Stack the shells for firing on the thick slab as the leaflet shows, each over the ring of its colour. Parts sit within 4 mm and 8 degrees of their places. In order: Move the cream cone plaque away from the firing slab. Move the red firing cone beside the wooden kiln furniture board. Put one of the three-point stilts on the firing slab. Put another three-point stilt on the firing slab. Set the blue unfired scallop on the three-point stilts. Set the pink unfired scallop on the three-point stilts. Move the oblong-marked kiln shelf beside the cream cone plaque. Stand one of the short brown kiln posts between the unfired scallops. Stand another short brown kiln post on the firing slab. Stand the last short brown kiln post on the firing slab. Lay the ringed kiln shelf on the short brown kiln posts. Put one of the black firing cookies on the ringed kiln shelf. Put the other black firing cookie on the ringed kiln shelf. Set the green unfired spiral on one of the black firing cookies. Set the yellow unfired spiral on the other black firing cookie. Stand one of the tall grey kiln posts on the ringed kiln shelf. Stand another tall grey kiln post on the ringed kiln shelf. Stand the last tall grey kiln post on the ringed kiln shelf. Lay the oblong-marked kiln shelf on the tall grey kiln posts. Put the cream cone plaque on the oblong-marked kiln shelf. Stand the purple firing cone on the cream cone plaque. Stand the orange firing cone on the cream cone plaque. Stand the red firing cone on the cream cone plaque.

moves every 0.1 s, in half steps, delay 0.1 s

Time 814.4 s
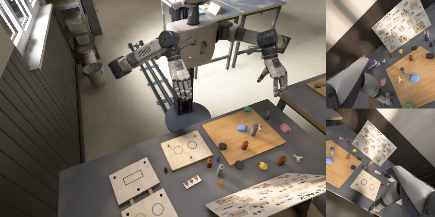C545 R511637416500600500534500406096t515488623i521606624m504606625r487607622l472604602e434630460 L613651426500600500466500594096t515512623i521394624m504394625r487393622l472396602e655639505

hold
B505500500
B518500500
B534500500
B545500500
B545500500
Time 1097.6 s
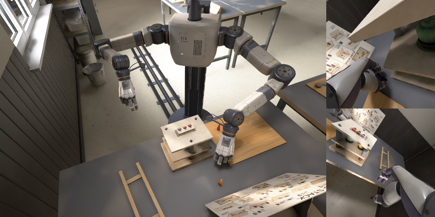C545 R447668429500600500521500402040t515519624i524574625m506574625r490540566l479539559e399632522 L550712369497600493543507590010t515465625i524440625m506440626r490460566l479461559e631646438

Lt500495500i500505500m500506500
Li500506500m500506500
Lt500499499i500501499m500506499
Lt500493498i499502499m500502498
Lt501488496i499503498m500502497r500500498l500500498
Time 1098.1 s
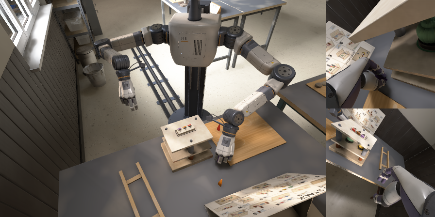C545 R447667429500600500521500402040t515519624i524574625m506574625r490540566l479539559e399632522 L550712369497600493543508590003t515464625i524445626m506446626r490460566l479461559e631646438

Lr500500497
Lm500504498l501500497
Li499505498r500500497
Lr500500497l501499498
Ll500500498
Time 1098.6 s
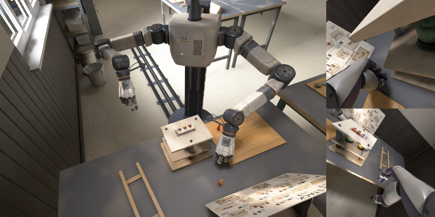C545 R447668429500600500521500402040t515519624i524574625m506574625r490540566l479539559e399632522 L550712369497600493543507590001t515460625i524445625m506445625r490460562l479461556e631646438

Lr500500497l500500498
Ll500500498
L500490500t501490497m500505498r500499497l500499498
L500470500i498505498l500499498
L500442500r500499498l500499498
L500418500t501489496i498506498r500499498
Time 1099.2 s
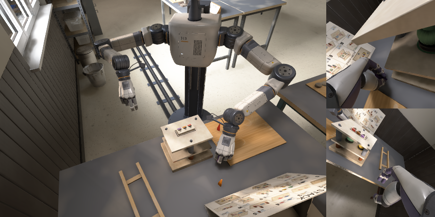C545 R447668429500600500521500402040t515519624i524574625m506574625r490540566l479539559e399632522 L550709369497600493543507590001t515460625i524445625m507445626r490459558l479459553e631645438

L500400500m499505497l500499499
L500390500e513450498
L500386500m499506497r499498499e507450497
L498386501t501489496e499450494
L486388504502496499500e491458491
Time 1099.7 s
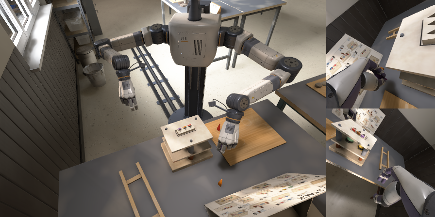C545 R447668429500600500521500402040t515519624i524574625m506574625r490540566l479539559e399632522 L550685369497600493542508590000t515460624i524444625m506445625r490458556l478458551e634635437

L470398512503490501500e476456482
L445418519500476500500
L421444529500458500500
L400468536500448500500
L390486539500444500500
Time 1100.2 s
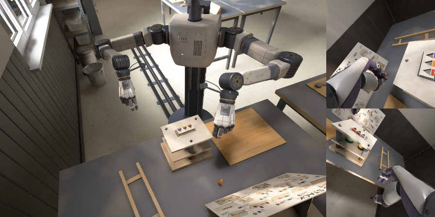C545 R448667429500600500521500402040t515519624i524574625m506574625r490540566l479539559e399633522 L541662373497600493527507596000t515460624i524444625m506446625r490457556l478458551e625625432

L392494538499444498500
L392496538499444498500e348482474
L402498535500448500500e354484487
L415502531500452500500
L440514522502466499500
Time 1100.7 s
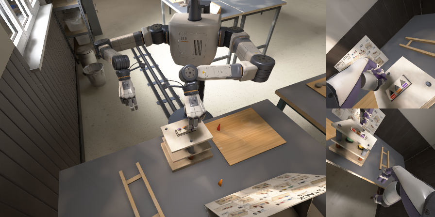C545 R447667429500600500521500402040t515519624i524574625m506574625r490540566l479539559e399632522 L514660383501600493480507598000t515460624i524444625m506446625r490457556l478458551e591621424

L460524514500484500500
L481524507
L493514503
hold
hold
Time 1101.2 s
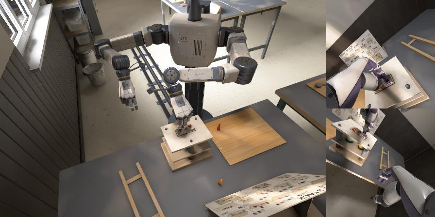C545 R448668429500600500521500402040t515519624i524574625m506574625r490540566l479539559e399633522 L505664386502600493465507593000t515460624i524444625m506446625r490457556l478458551e577624425

L500500500
hold
L500500500501504502500
L500500500501506502500
L501502502501506502500
L501502502501506502500t500489496i498507497m500504498
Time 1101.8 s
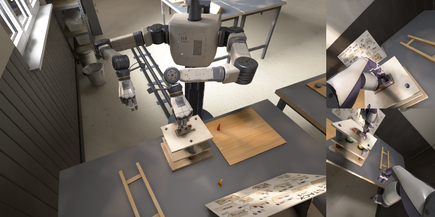C545 R447668429500600500521500402040t515519624i524574625m506574625r490540566l479539559e399633522 L504664386501600493467507594000t515460624i524444625m506446625r490457556l478458551e578624425

L500506500
L498510501
L498514501
L498514501
hold
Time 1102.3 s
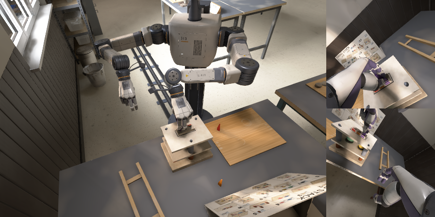C545 R447668429500600500521500402040t515519624i524574625m506574625r490540566l479539559e399633522 L504666387500600494470506595000t515460624i523445625m506445625r490457556l478458551e579625425

hold
hold
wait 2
L500506500
L500512500
hold
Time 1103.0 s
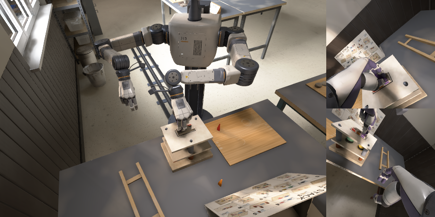C545 R447668429500600500521500402040t515519624i524574625m506574625r490540566l479539559e399633522 L504667387500600494470506595000t515460624i523445625m506445625r490457556l478458551e579626425

L502504499t501491498i499505499m500503499
Lt500497499i500502499m500501499
Lt500501500i500499500m500499500
Lt500503500i500497500m500497500
Lt500505500i500495500m500495500
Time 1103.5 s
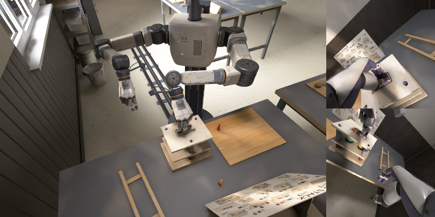C545 R447667429500600500521500402040t515519624i524574625m506574625r490540566l479539559e399633522 L504668387500600494470506595002t515461625i524444625m506444625r490457556l478458551e579627425

Lt500509500i500492500m500491500r500502504l501502502
Lt500507500i500492500m500491500r500501504l501503503
Li500497500m501496500r500502507l501502506
hold
Li500502500m500502500r500500504l500500503
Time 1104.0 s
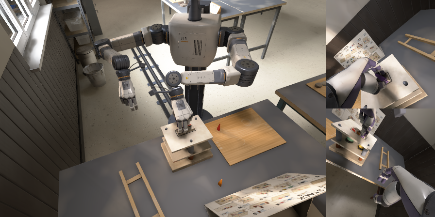C545 R447668429500600500521500402040t515519624i524574625m506574625r490540566l479539559e399633522 L505668386500600494470506595020t515470625i524435625m506435625r490459560l479461554e579627425

Lr500500502l500500502
Lm500501500r500500502l500500502
hold
Lr500500502
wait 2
L498480501t500503500i500497500m500497500
L500456500e503470501
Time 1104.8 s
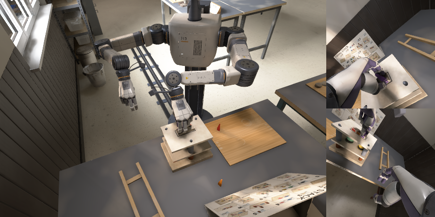C545 R447668429500600500521500402040t515519624i524574625m506574625r490540566l479539559e399633522 L505668386500600494470506595018t515470625i524437625m506437625r490459566l478461559e579627425

L502424499
L507408492e504434505
L526420470500504500500e524438504
L549450446499506498500e543458502
L564500430500508500500e558500497
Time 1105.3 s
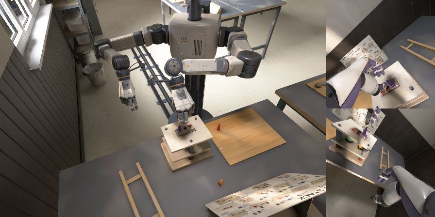C545 R447667429500600500521500402040t515519624i524574625m506574625r490540566l479539559e399632522 L506651384500600494471506595024t515473625i524434625m506434625r490459566l478461559e581615425

L568540424500508500500e560522496
L568564424500508500500e557546495
L565568427499506498500
L563566428499506498500
L565566427499508498500
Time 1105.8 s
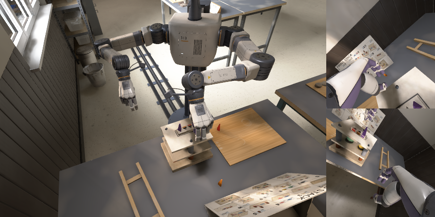C545 R447667429500600500521500402040t515519624i524574625m506574625r490540566l479539559e399632522 L523659366500600494477506597024t515473625i524434625m506434625r490459566l478461559e594620424

L565566427498508501500
L568570428498508501500
L561574433498508501500
L555580439499508498500e513532505
L543588451e498534501
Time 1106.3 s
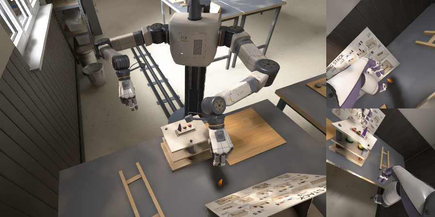C545 R448668429500600500521500402040t515519624i524574625m506574625r490540566l479539559e399632522 L539677348501600493484507598024t515473625i524434625m506434625r490459566l478461559e602630425

L529590464e493540503
L514580482e494536505
L506558493
L500528500
L500510500
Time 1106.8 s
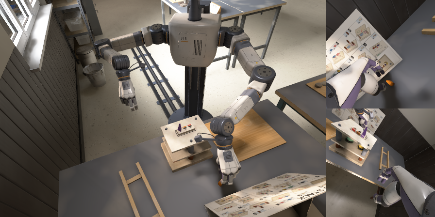C545 R447668429500600500521500402040t515519624i524574625m506574625r490540566l479539559e399632522 L546697340501600493486507599024t515473625i524434625m506434625r490459566l478461559e601638426

hold
hold
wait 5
L500514500
L501532502
L501548502
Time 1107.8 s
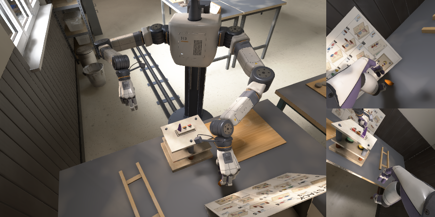C545 R447667429500600500521500402040t515519624i524574625m506574625r490540566l479539559e399632522 L546699339501600493486507599024t515473625i524434625m506434625r490459566l478461559e600639426

L503552501
L502548499
L500540500
L500522500
hold
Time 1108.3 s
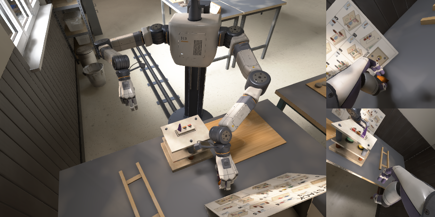C545 R447668429500600500521500402040t515519624i524574625m506574625r490540566l479539559e399632522 L546710340501600493486507599024t515473625i524434625m506434625r490459566l478461559e598645427

L500500500
Lt500493500i500505500m500505500
hold
Li500505500
Lt500494500i500505500m500505500
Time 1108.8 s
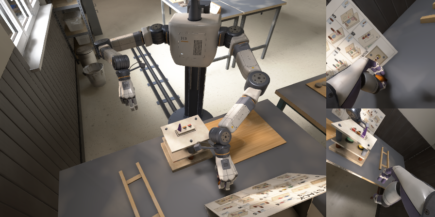C545 R447668429500600500521500402040t515519624i524574625m506574625r490540566l479539559e399632522 L546711340501600493486507599015t515467625i524438625m506438625r490459566l478461559e598646427

Lt500495500i500505500m500505500
Lt500495500i500506500
Lt500495500i500506500m500505500
Lt500499500i500506500m500505500
Lt500497499i500503499m500501500
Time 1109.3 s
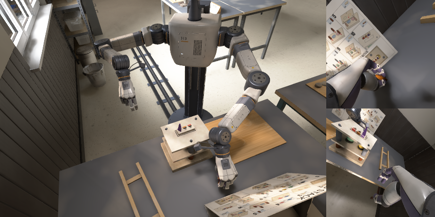C545 R447668429500600500521500402040t515519624i524574625m506574625r490540566l479539559e399632522 L546711340501600493486507599004t515462625i524444626m507443626r490459566l478461559e598646427

Lt501492497i499503498m500502498r500500499
Lt502486495i499503498m499503497r500500497l501500497
Lt502486495i498505498m499505497
Lr500500497
Lt501490496r500500497l501499498
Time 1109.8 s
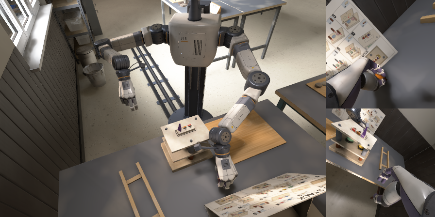C545 R447668429500600500521500402040t515519624i524574625m506574625r490540566l479539559e399632522 L546711340501600493486507599000t515460624i524445626m506444625r490459563l479461557e598646427

Li498507497l501499498
Lt501490497r500500497l500500498
Lr500500497l500500498
hold
L500490500i499506498r500499497l500499498
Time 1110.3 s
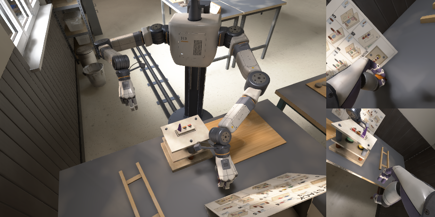C545 R447668429500600500521500402040t515519624i524574625m506574625r490540566l479539559e399632522 L546711340501600493486507599000t514460624i523445625m506445624r490459559l479460554e598646427

L500472500
L500444500e516466497
L500418500r500499498l500499499
L500396500
L500388500501500502500
